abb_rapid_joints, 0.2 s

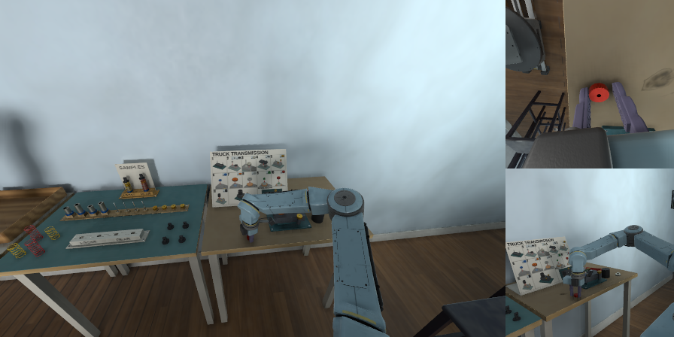R joints 29 73 75 104 -101 86 -64, 562 122 815, 1 0 -100, 94 33 0, 31. Torso joints 476. Camera 30 174 1488, 86 -10 -51, -11 -99 0
MoveAbsJ [29.1,73.0,75.3,103.5,-101.5,85.8,-64.1], vmax, fine, tool0;
g_MoveTo 30.8;
Set_torso [475.7];

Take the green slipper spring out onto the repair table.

MoveAbsJ [29.3,72.8,75.4,103.7,-101.3,85.9,-64.1], vmax, fine, tool0;
g_MoveTo 37.9;
